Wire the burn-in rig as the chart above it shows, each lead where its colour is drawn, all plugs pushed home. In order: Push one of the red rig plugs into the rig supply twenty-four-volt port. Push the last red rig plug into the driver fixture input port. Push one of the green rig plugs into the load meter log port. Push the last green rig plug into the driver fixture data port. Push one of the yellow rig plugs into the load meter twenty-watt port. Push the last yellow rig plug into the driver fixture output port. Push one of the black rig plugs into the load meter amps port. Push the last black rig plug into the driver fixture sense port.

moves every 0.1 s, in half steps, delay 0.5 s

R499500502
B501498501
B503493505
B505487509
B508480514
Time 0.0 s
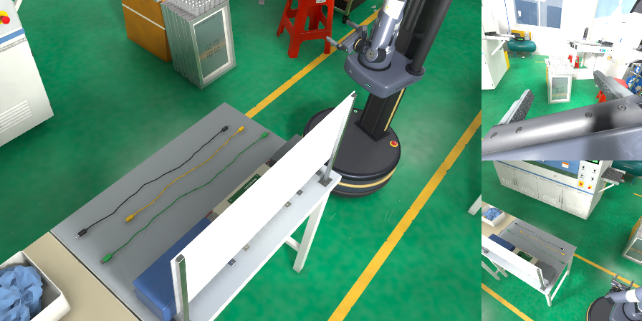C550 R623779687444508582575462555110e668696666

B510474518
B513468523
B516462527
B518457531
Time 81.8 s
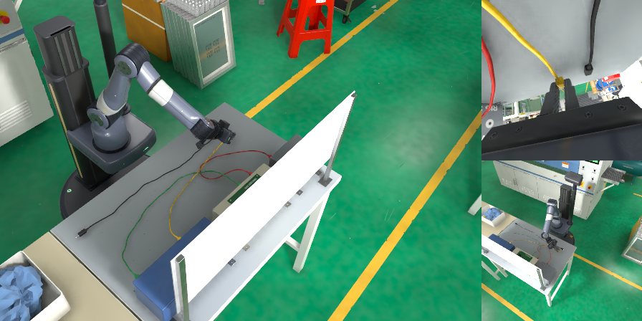C550 R509828565550567554427499569012e419740562

R475476420500538500500
R473480419497538501500
R473486417497538501500
R473490417500538500500
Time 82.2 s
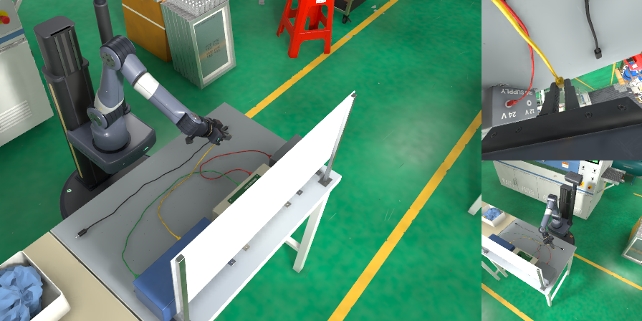C550 R505818550564567538449500586012e407735564

R473494417500538500500
R473494417500538500500
R474496418500538500500
R475498416497538501500
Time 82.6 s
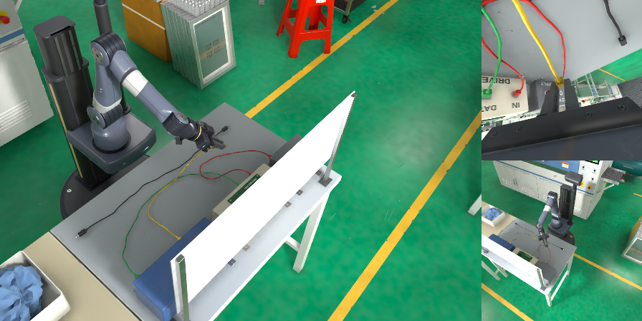C550 R498813530572567516479500598012e398732566

R478502415497538501500
R483504415500538500500
R485506414500538500500
R490510415499538502500
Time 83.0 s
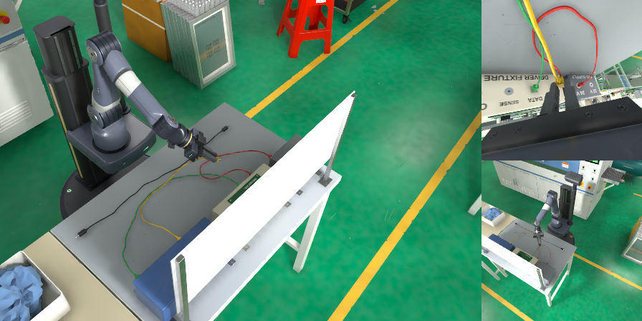C550 R492812512574567495507499600012e395732565

R496516416497538501500
R504520418498538499500
R512522432500534500500
R518524446499528502500
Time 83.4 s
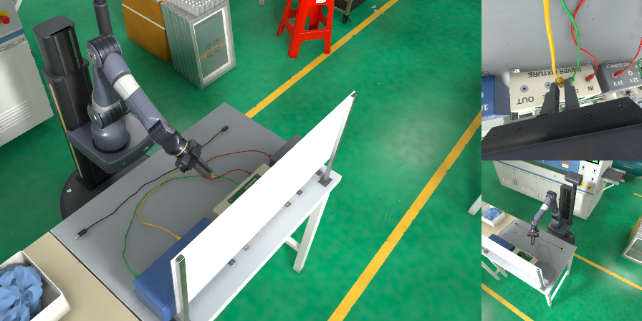C550 R488813493569567474535499593012e397733562

R519522465497516501500
R517518477500506500500
R508508489
hold
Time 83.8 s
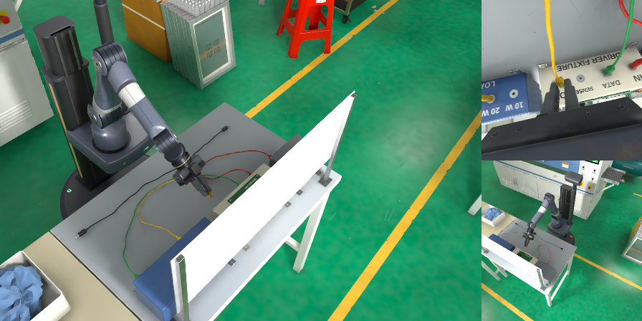C550 R489817475559567456560500580012e404736555

R499498502
hold
hold
R501498498498500499500
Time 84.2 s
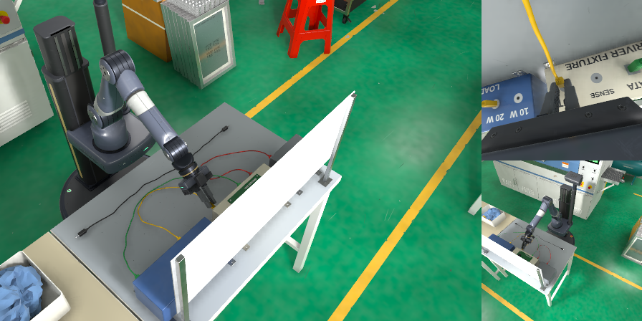C550 R493821470556568452565500576012e408739551

R505498496499500497500
R507498495
R506498494
R505500496
R505498496
R506498494
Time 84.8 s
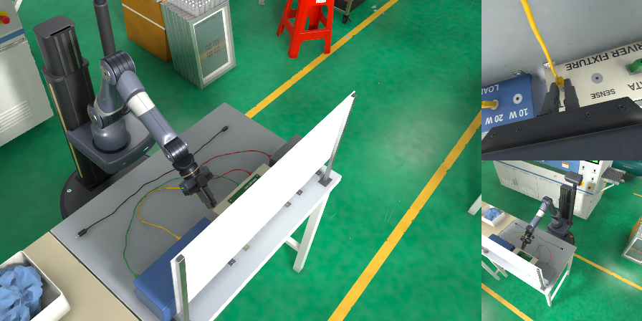C550 R493821469556567451565500576012e409740550

R508498493
R509498491
R512498491
R514498487
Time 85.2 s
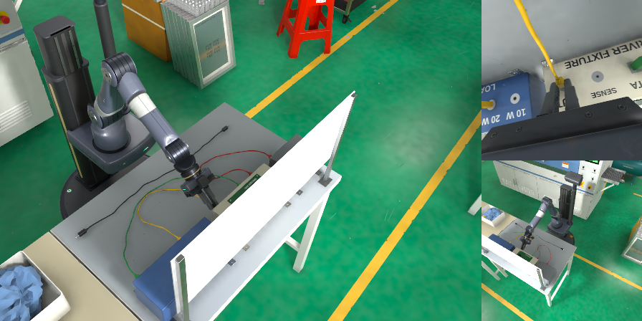C550 R495821468556567452565500576012e410740549

R517500486
hold
hold
R505498496
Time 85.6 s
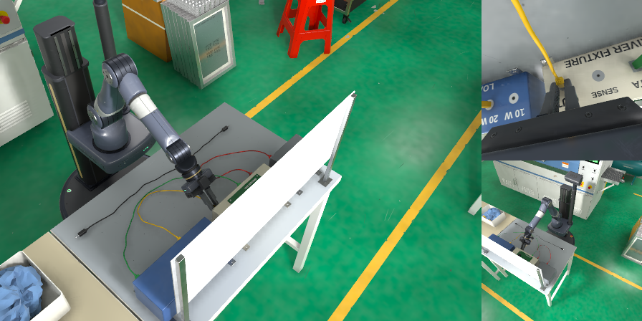C550 R495821467556568452565500576012e411741548

R501498498
R499498502
R496498503
hold
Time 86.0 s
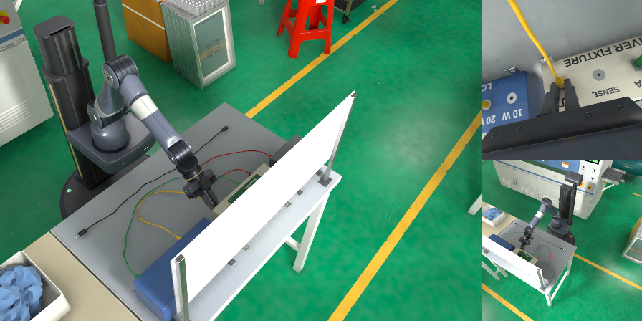C550 R496821467556568452565500576012e412742548

hold
R496498503500500500519
hold
hold
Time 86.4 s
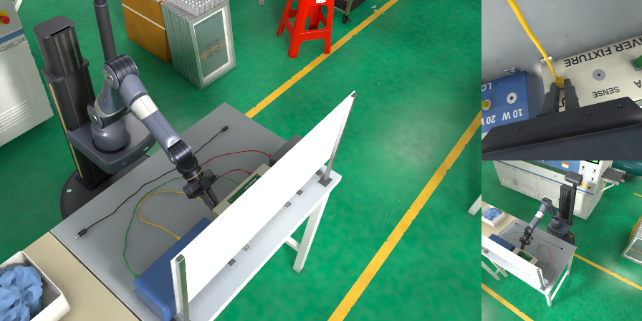C550 R496821467556567452565500576012e411741548

hold
hold
hold
hold
